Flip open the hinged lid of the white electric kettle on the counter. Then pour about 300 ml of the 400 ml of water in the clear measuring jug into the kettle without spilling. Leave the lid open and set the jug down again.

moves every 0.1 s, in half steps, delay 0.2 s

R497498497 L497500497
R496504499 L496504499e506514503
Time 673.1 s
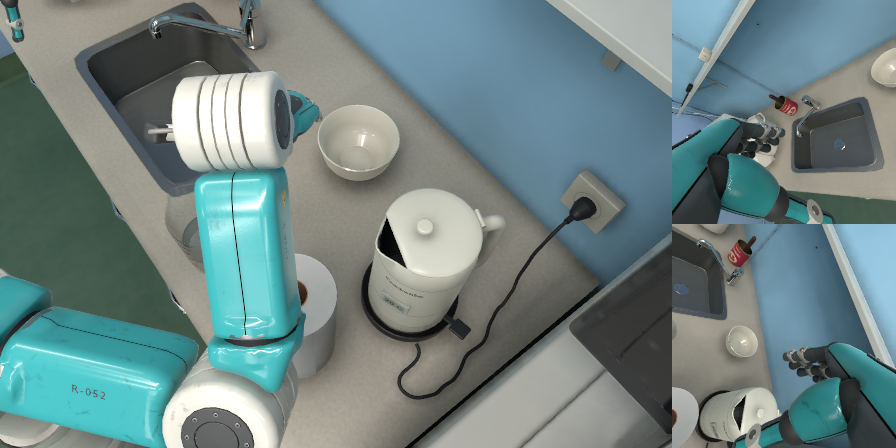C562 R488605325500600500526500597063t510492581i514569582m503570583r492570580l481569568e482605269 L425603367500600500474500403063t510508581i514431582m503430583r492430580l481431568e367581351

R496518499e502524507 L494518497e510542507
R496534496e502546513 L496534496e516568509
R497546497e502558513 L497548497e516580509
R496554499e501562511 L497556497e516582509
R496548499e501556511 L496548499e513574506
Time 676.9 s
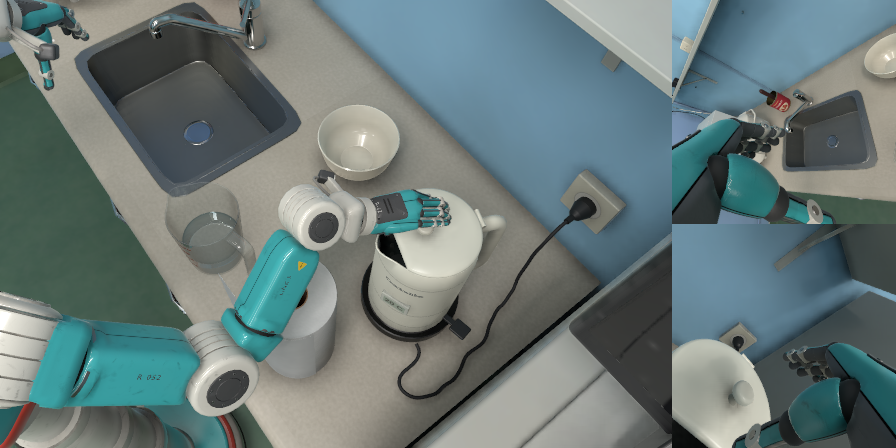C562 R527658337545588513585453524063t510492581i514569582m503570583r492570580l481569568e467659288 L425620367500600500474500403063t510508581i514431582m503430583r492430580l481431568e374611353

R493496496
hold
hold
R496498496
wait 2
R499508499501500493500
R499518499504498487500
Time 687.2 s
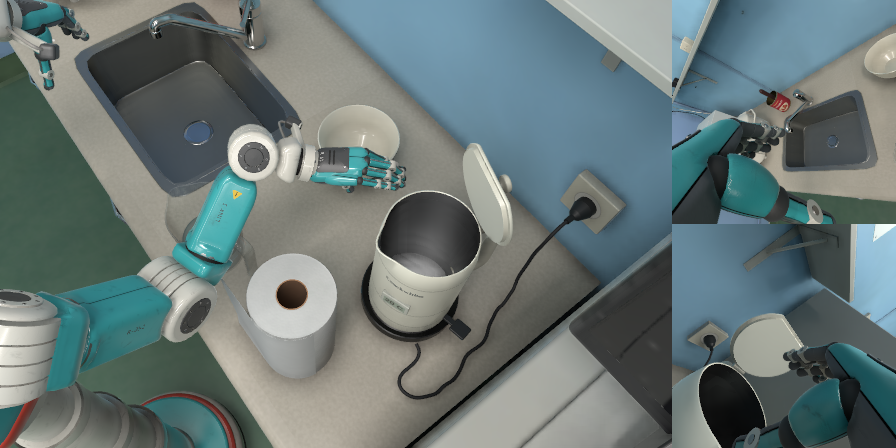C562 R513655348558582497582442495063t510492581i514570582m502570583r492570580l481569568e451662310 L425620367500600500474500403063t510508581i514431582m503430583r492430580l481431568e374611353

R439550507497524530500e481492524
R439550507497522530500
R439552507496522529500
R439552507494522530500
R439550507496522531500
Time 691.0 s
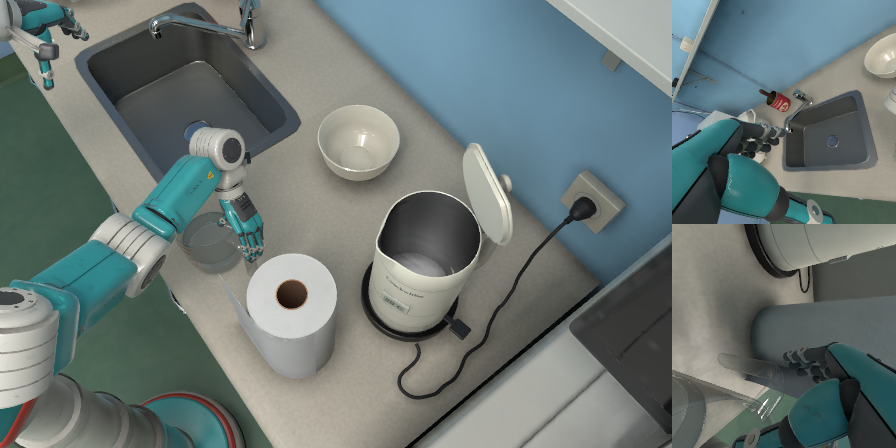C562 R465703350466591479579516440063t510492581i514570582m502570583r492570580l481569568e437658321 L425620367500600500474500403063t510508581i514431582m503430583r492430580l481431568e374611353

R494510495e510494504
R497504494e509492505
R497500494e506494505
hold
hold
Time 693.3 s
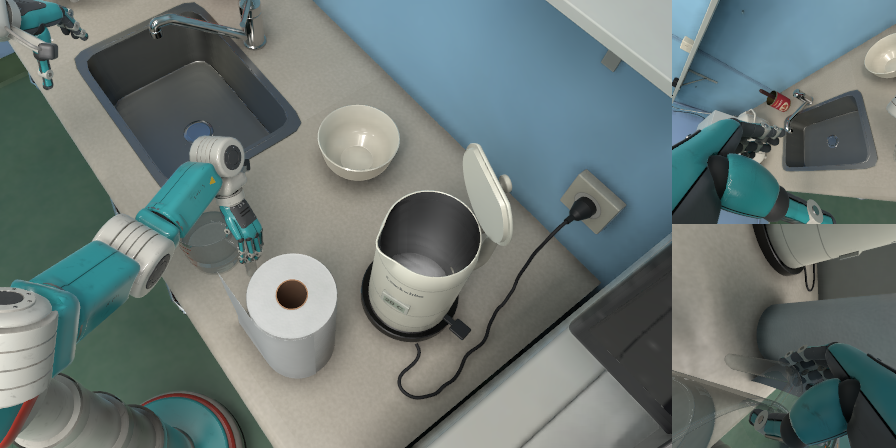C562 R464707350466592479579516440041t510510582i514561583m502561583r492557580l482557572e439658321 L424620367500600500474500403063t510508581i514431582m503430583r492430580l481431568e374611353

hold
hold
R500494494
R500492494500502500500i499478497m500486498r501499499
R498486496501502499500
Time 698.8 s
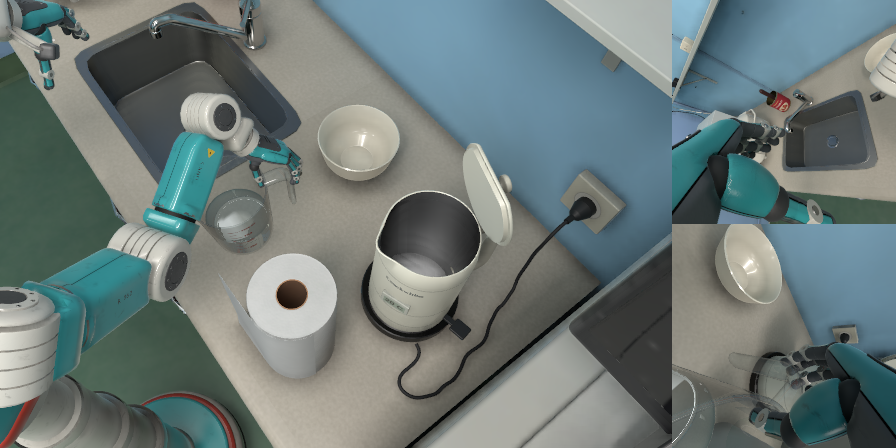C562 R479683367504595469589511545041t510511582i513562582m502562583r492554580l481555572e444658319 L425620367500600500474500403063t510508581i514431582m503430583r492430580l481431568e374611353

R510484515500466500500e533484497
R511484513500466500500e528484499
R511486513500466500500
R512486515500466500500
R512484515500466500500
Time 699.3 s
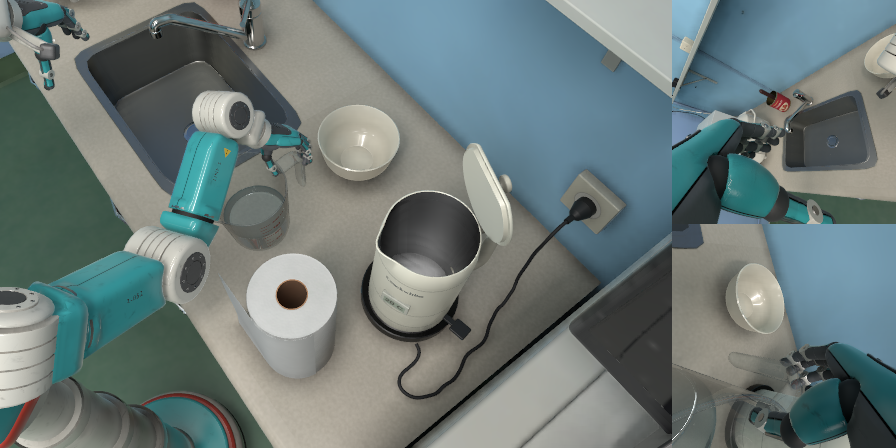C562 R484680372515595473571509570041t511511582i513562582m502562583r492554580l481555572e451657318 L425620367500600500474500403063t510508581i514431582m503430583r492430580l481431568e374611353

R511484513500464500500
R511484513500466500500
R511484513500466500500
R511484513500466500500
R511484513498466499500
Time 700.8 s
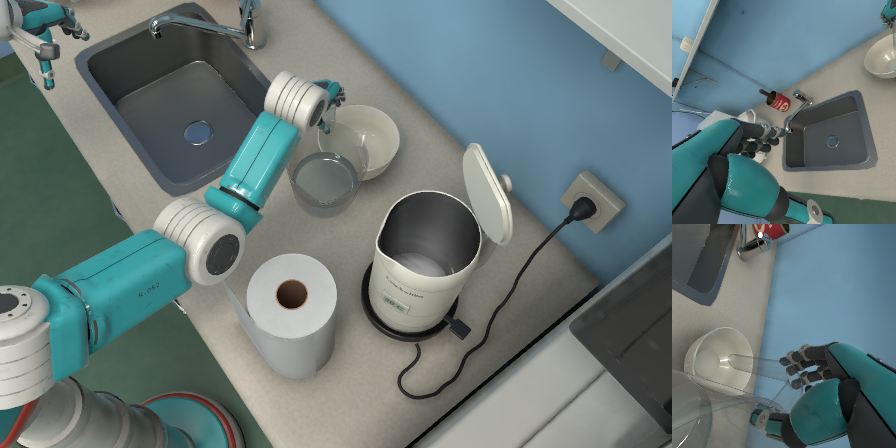C562 R499667384531595505501495600041t509511582i514562583m502562583r492554580l481555572e462643319 L425620367500600500474500403063t510508581i514431582m503430583r492430580l481431568e374611353

R527450487525500500500
R529454484524500501500
R530456482524500501500t502531488r501497500
R530460477525500500500
R529462475525500500500
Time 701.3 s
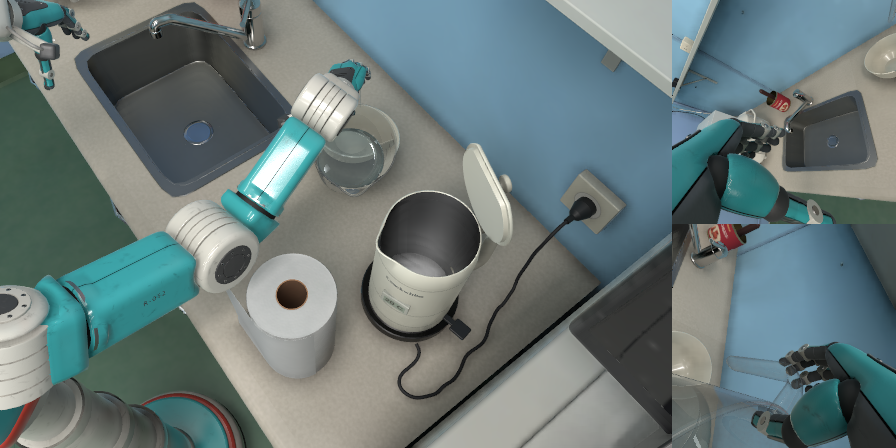C562 R508655384531591526500472596041t508511582i514561583m503561583r492554580l481555572e466641317 L425620367500600500474500403063t510508581i514431582m503430583r492430580l481431568e374611353

R528464472524500501500i499478498r501500500
R527466469524500501500
R523468469524502501500
R519472472521502499500t503531488r501498499
R515478476516500499500
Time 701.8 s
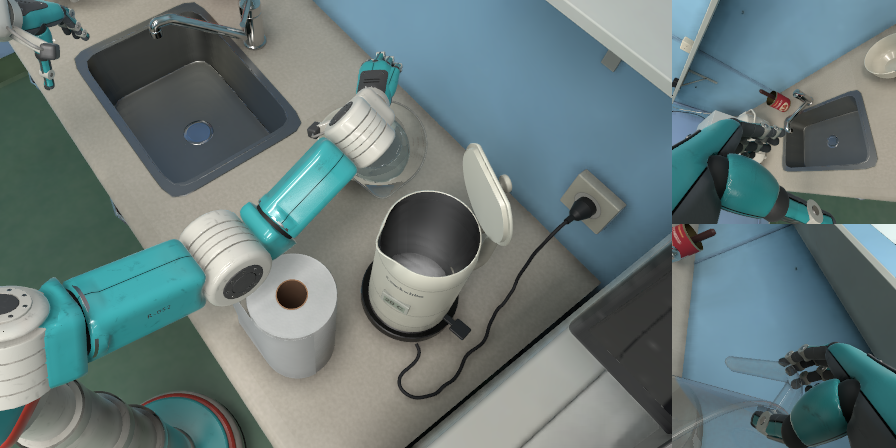C562 R517646379530583547501451587041t508510582i514561583m503561583r492554580l481555572e470640312 L425620367500600500474500403063t510508581i514431582m503430583r492430580l481431568e374611353

R510482481513500500500
R504486484511500501500t504532488r500499500
R499490488507500499500
R496494491
hold
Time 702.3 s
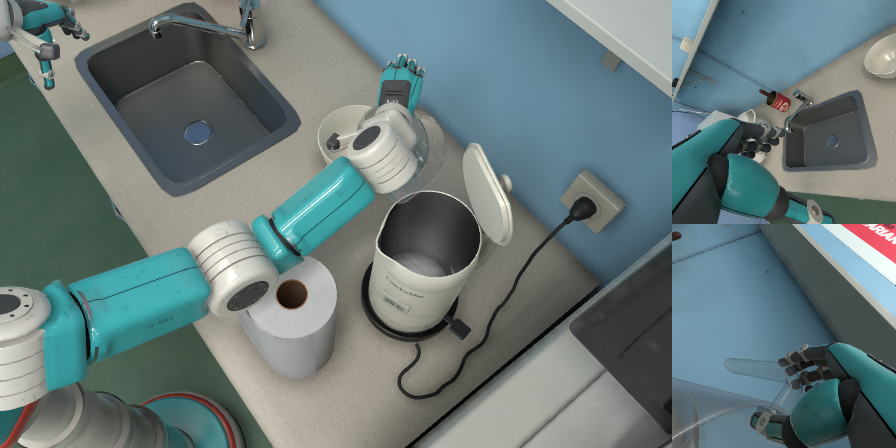C562 R523642375530576558501439579041t508510582i514560583m503560583r492553580l481555572e472640310 L425620367500600500474500403063t510508581i514431582m503430583r492430580l481431568e373612353

hold
Rt504533487m500488498r501501500
hold
hold
Rr500499500
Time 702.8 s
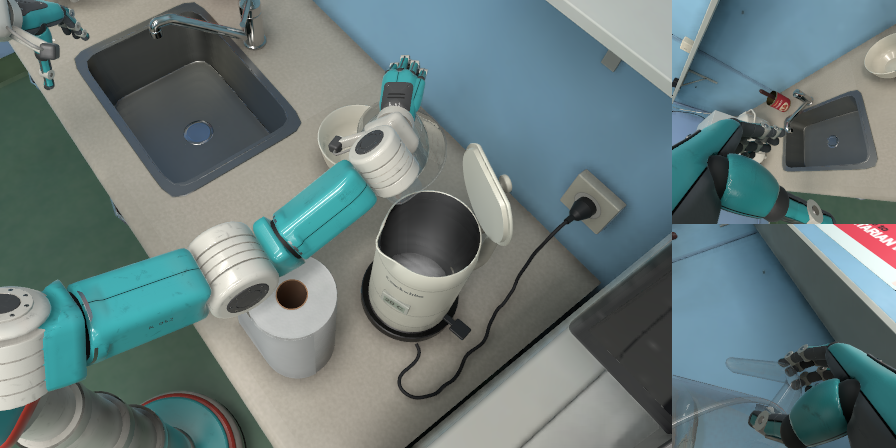C562 R523642374530575559501438578040t509509582i514560583m503560583r492553580l481555572e472641310 L425620367500600500474500403063t510508581i514431582m503430583r492430580l481431568e373612353

hold
hold
hold
hold
Rr501501500
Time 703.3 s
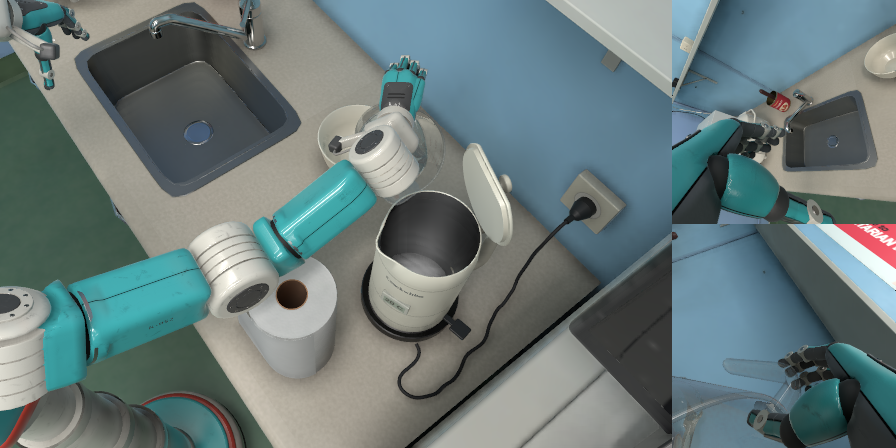C562 R523642374530575559501438578041t511509582i514560583m502560583r492553580l481555572e472641310 L425620367500600500474500403063t510508581i514431582m503430583r492430580l481431568e373612353

R492494494503500499500
hold
Ri499480497r500498500
hold
hold
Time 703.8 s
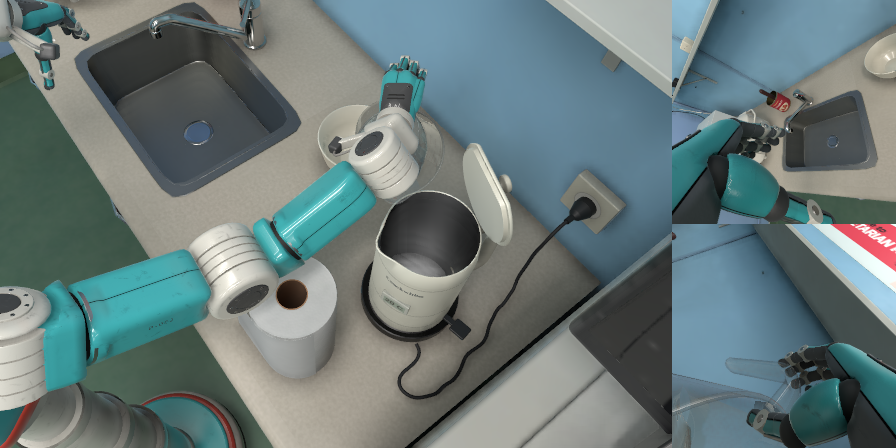C562 R523642374530574560501437577040t511509582i514560583m502559583r492554580l481555572e472641309 L425620367500600500474500403063t510508581i514431582m503430583r492430580l481431568e373612353

Rt501533487i499480498r500501500
hold
hold
Rm501489499r501499500
hold
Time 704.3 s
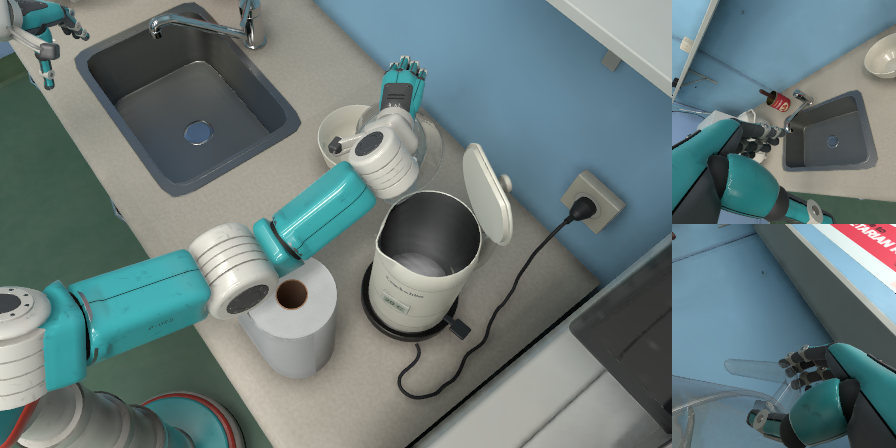C562 R523642374530574560501437577040t511509582i513560583m502559583r492554580l481555572e472641309 L425620367500600500474500403063t510508581i514431582m503430583r492430580l481431568e373612353

R493494492501498498500
R496492487503496499500
R497490480507494499500
R500486475512494499500
R501486471514494498500
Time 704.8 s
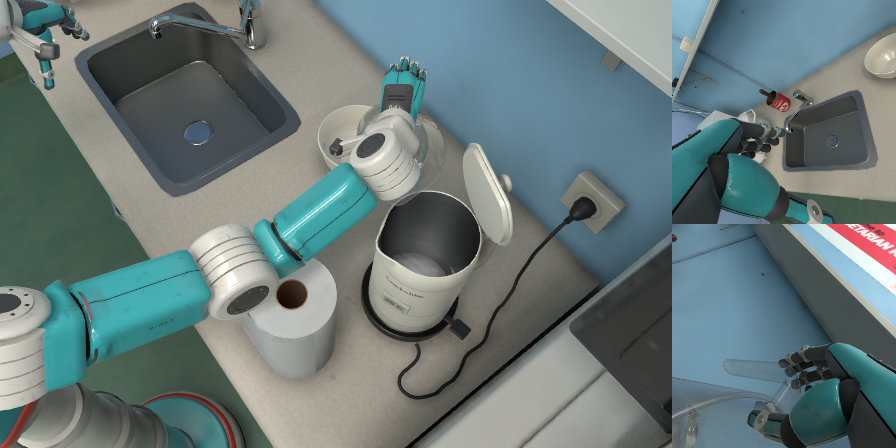C562 R523641373530573561500436577040t511509582i513560583m503560583r492554580l481555572e472641309 L425620367500600500474500403063t510508581i514431582m503430583r492430580l481431568e373612353

R503486472516496499500
R504484475518498500500
R503484477516498499500
R501488480514500498500
R499490484513500500500
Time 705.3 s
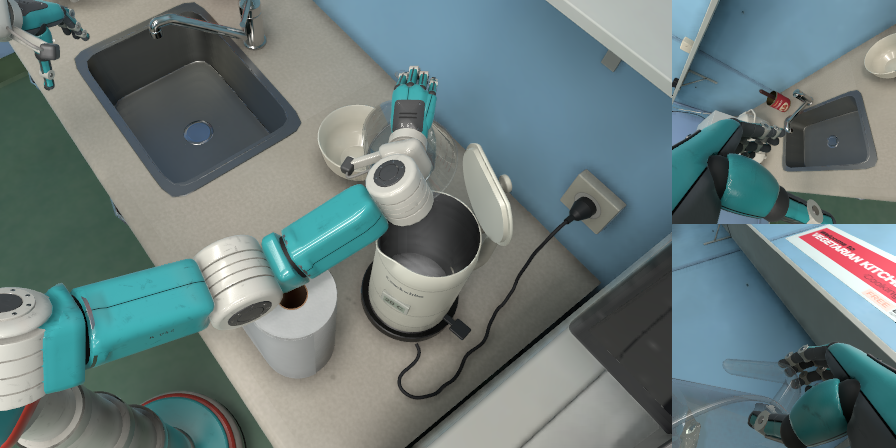C562 R526639368527565571496427568040t510509582i513560583m503559583r492554580l481555572e474642306 L425620366500600500474500403063t510508581i514431582m503430583r492430580l481431568e373612353

R498490486511500501500
R496492487509500500500
R495492488509500500500
R495492488509500500500
R497492489509500500500
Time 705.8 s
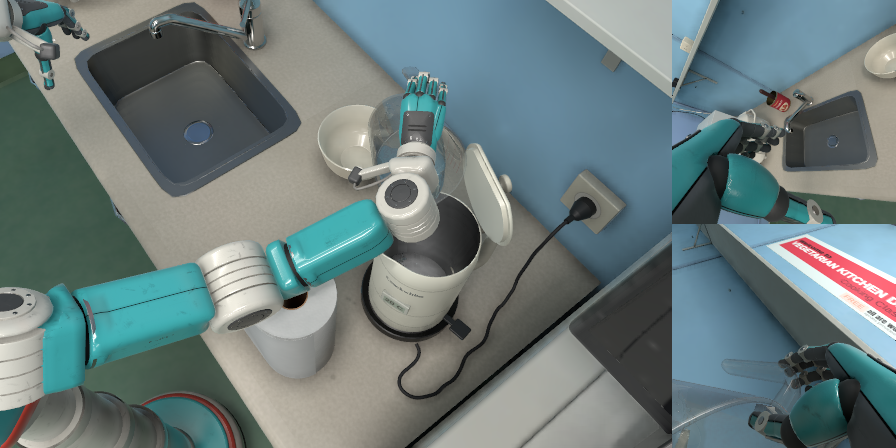C562 R528637365527557578496420560040t509509582i514559583m503559583r492554580l481555572e474642305 L425620367500600500474500403063t510508581i514431582m503430583r492430580l481431568e373612353

R496494487509500500500
R496492487509500500500
R495492488509500500500
R495492488509500500500
R495492488509500500500
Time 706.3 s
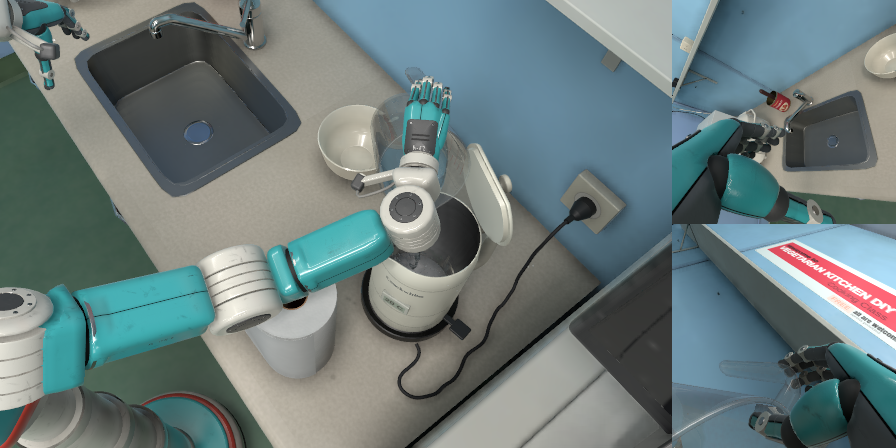C562 R528636363526551582496416554040t509509582i514559583m503559583r492554580l481555572e474643305 L425620367500600500474500403063t510508581i514431582m503430583r492430580l481431568e373612353

R496492487509500500500
R496494487511500501500t505533487i500481498m500489498r500498499
R495494488510500498500
R495494488509500500500
R495492488509500500500r499500500
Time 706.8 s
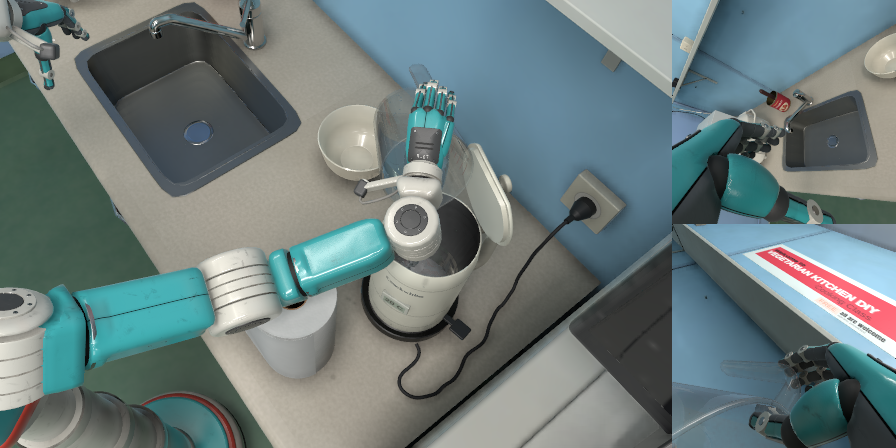C562 R529635361526544586497411546040t509509582i514559583m503559583r492554580l481555572e474643304 L425620367500600500474500403063t510508581i514431582m503430583r492430580l481431568e373612353

R493494487509500500500
R493494487509500500500
R493494487509500500500r500499500
R493494487509500500500
R491494486509500500500
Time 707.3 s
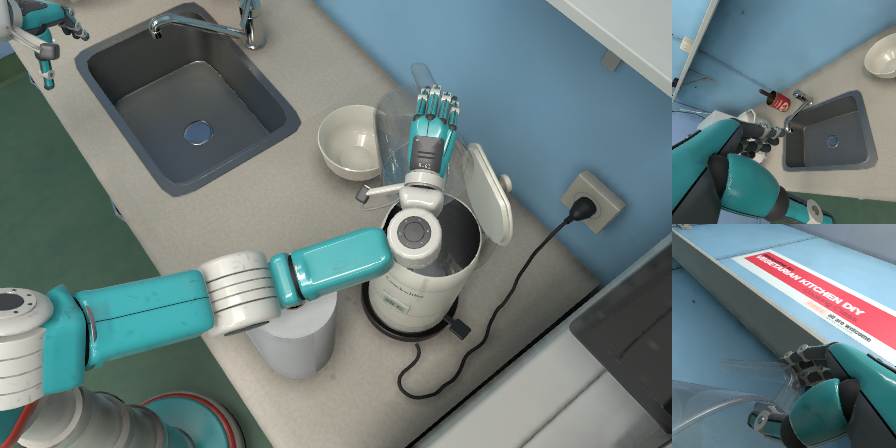C562 R530635359526538589497409540040t510509582i515559583m503559583r491553580l481555572e474644304 L425620367500600500474500403063t510508581i514431582m503430583r492430580l481431568e373612353

R492494485509502500500
R494494486509502500500
R493494487509500500500
R491496491507500499500
R492496494504500500500
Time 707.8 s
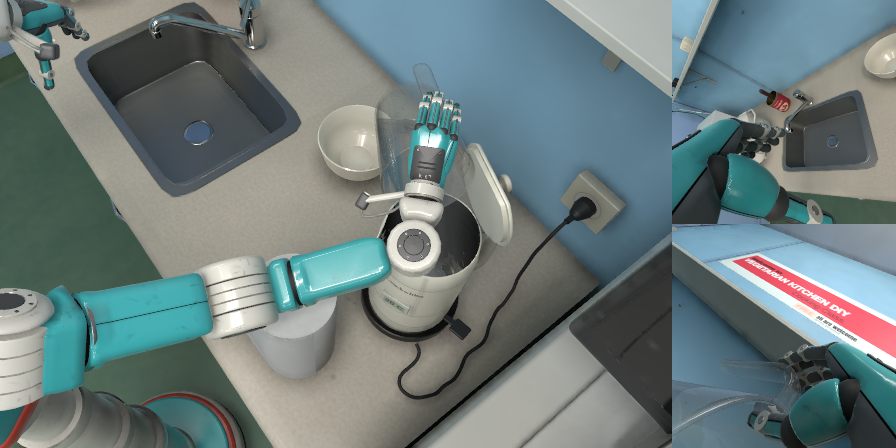C562 R530634357527532591497406533040t510509582i515559583m503559583r491553580l481555572e473645303 L425620367500600500474500403063t510508581i514431582m503430583r492430580l481431568e373612353

R492496494
R492496494503500499500
R493496496
hold
hold
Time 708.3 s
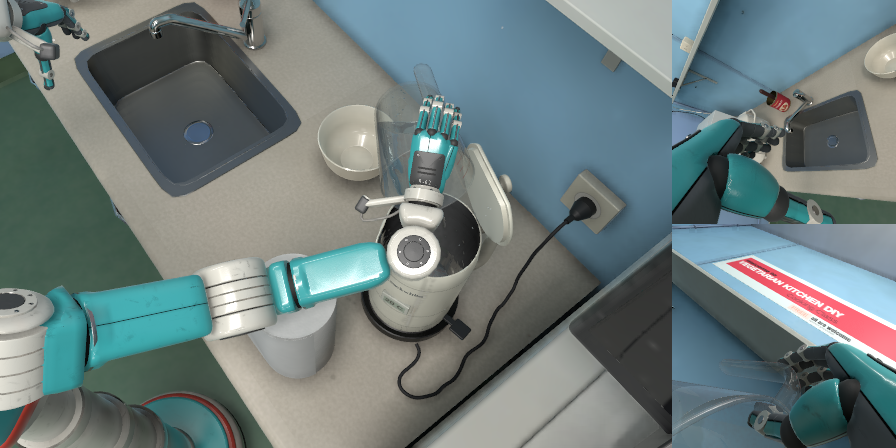C562 R530634356526528592497405530040t510509582i515559583m503559583r491553580l481555572e473646303 L425620367500600500474500403063t510508581i514431582m503430583r492430580l481431568e373612353

hold
Rt505533487r500501500
R491496495
R488496496
R488496496r501499500
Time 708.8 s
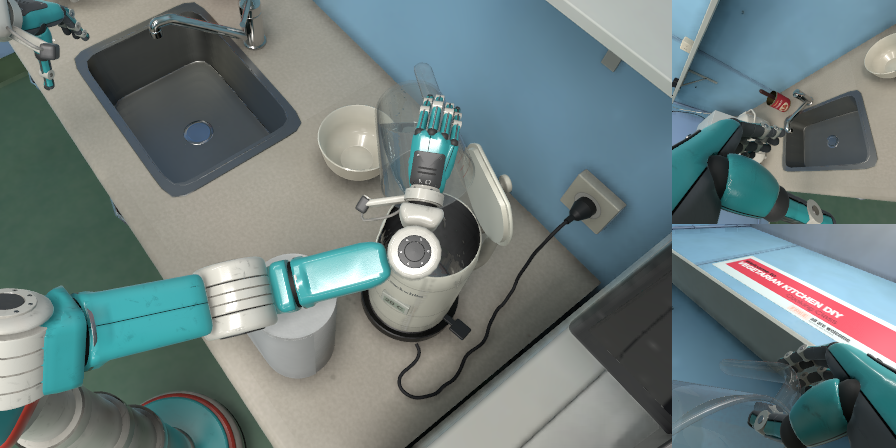C562 R530634356526528592497405530040t510509582i515559583m503559583r491553580l481555572e473645303 L425620367500600500474500403063t510508581i514431582m503430583r492430580l481431568e373612353

hold
hold
R493496496
hold
hold
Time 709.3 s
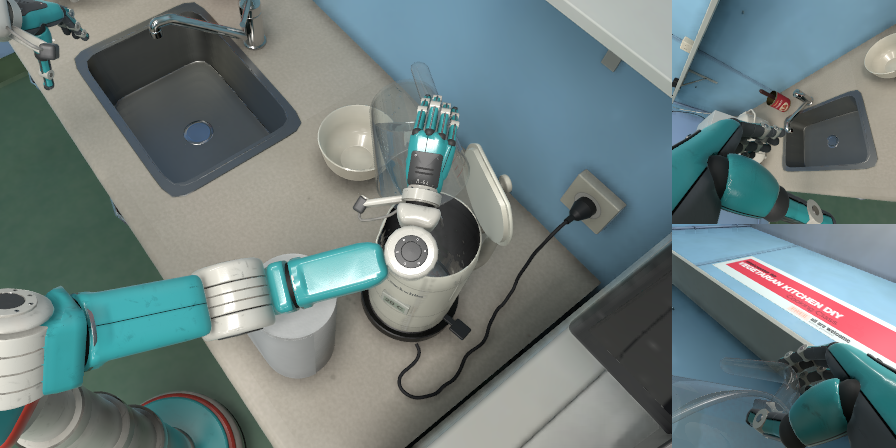C562 R529634356526528592497405530040t512509582i515559583m503559583r492553580l481555572e473646303 L425620367500600500474500403063t510508581i514431582m503430583r492430580l481431568e373612353

hold
Rt502533487
hold
hold
hold
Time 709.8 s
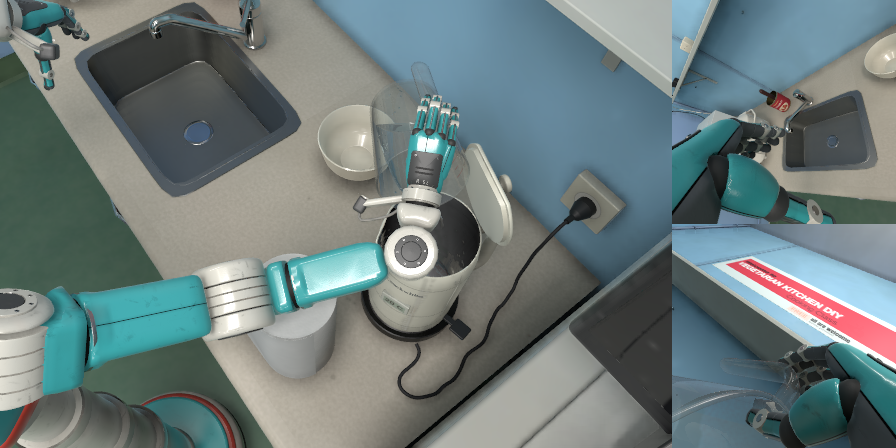C562 R529634356526528592497405530040t512509582i515559583m503559583r492553580l481555572e472646303 L425620367500600500474500403063t510508581i514431582m503430583r492430580l481431568e374612353

hold
hold
hold
hold
R492496498497500501500
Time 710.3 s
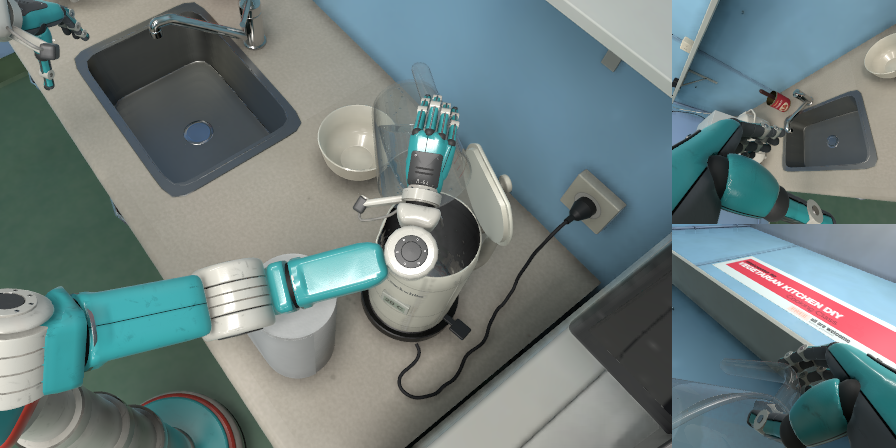C562 R529634356526528592497405530040t511509582i515559583m503559583r492553580l481555572e472646303 L425620367500600500474500403063t510508581i514431582m503430583r492430580l481431568e374612353

R492498503493500501500
R491498509488500501500
R491500513483500498500
R488500519476500499500
R486502522470500498500
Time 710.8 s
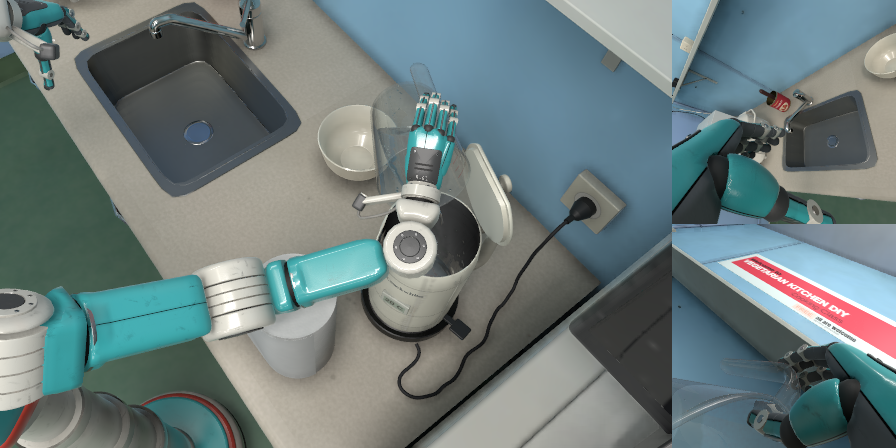C562 R529634357526533591498406535040t511509582i515559583m503559583r492553580l481555572e473646304 L425620367500600500474500403063t510508581i514431582m503430583r492430580l481431568e374612353

R484506526467500498500
R480508530465500498500
R476510533465500498500
R472512535464500499500
R465518536464500499500
